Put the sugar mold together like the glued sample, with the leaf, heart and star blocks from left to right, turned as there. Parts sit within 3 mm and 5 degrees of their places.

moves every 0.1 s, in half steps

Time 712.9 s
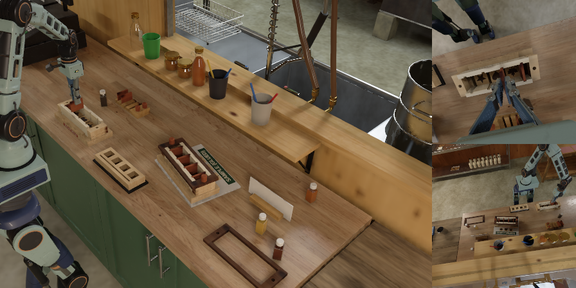C537 R360759670500600500431501572007e345636602

R500514500
hold
hold
hold
R500500500
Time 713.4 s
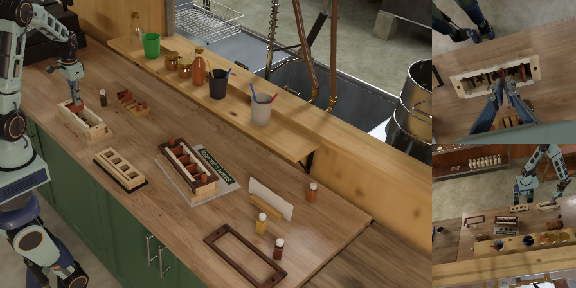C537 R360761670500600500431500572007e345637603

R500502500
R500514500
R500528500
R500532500
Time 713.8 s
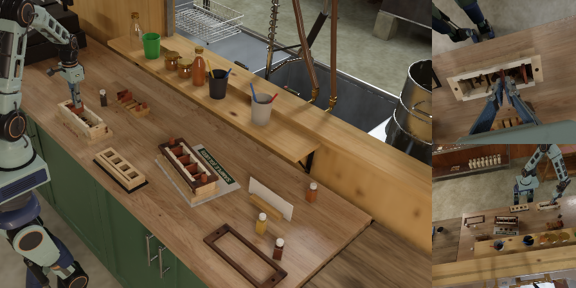C537 R360765670500600500431501572007e346638605

R500528500
R500520500502500500500
R500516500
R500514500
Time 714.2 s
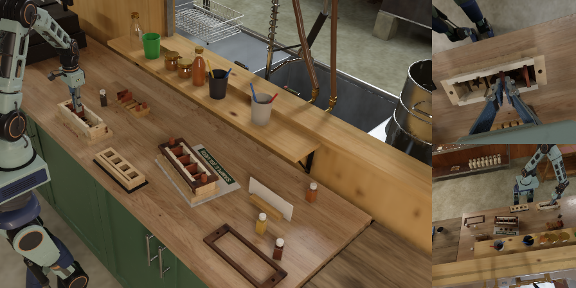C537 R360770670500600500431500572007e347639607

R500514500
R500512500
R500508500
hold
hold
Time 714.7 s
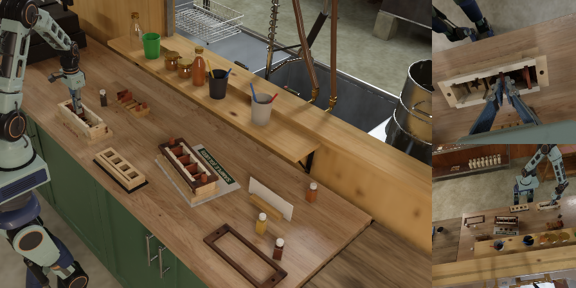C537 R360771670500600500431500572007e347640609

R500504500500500500510
R500504500500500500509
hold
hold
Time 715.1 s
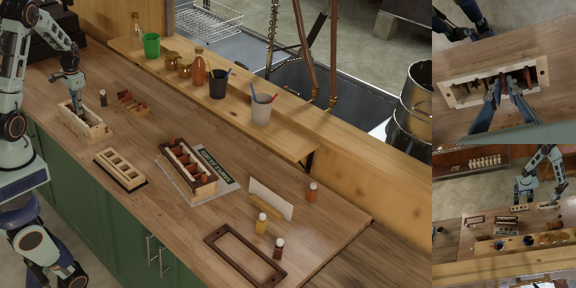C537 R360772670500600500431500572016e347640609

hold
hold
R502466502
R508434508500500500503
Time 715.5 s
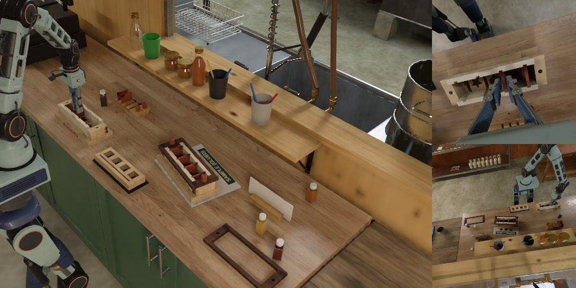C537 R360767671500600500431500572016e347639607

R530426528
R554442552
R578468574
R592488588
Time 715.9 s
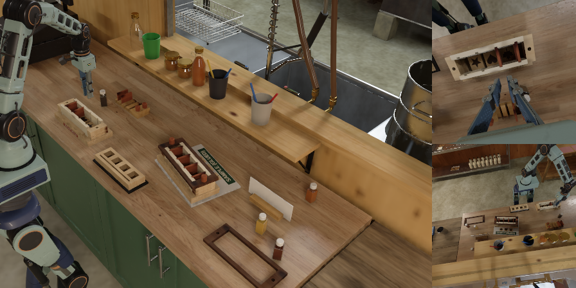C537 R373756683500600500431500572019e350640609

R598498592
R598502592500502500500
R598506592
R594512590
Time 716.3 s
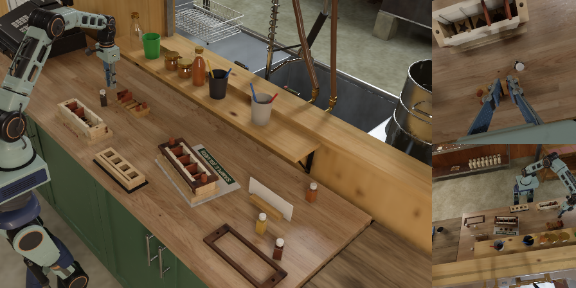C537 R394757703499600499431500573019e361656625

R578524574
R560532556
R536532534
R516528514
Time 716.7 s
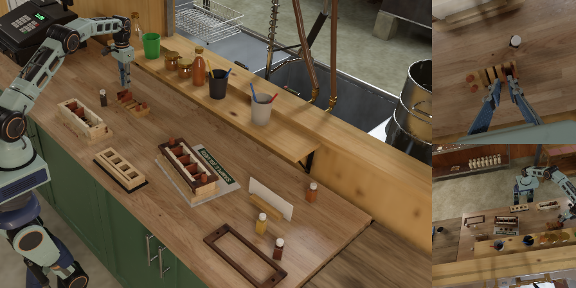C537 R405763713499600499431500573019e369675635

R504518504
R500510500
R500506502
hold
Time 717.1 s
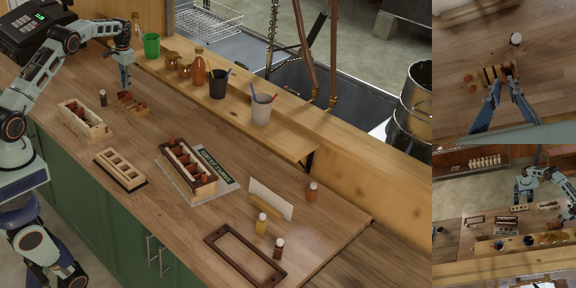C537 R405765714500600500431500573019e369676636

R498502500
hold
hold
hold
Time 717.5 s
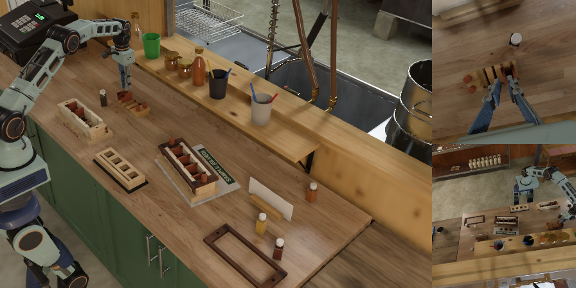C537 R405765714500600500431500573019e369676636

R498518500500502500500
R496536500
R498546500500502500500
R500542500
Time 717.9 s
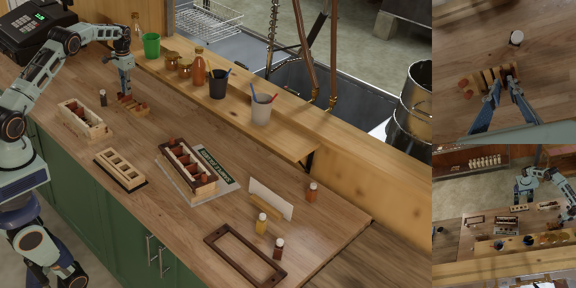C537 R404773714500600500432500574019e369677637

R500530500
R500516500
R500506500
hold
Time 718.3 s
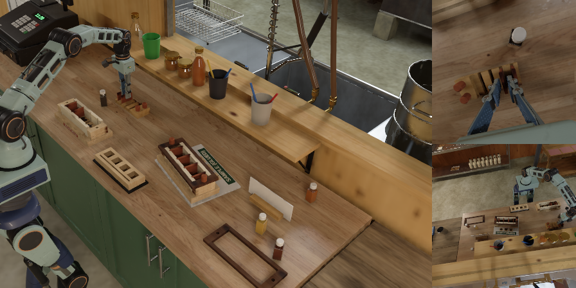C537 R404776714500600500432500574019e370679637

hold
R500500500500500500481
hold
hold
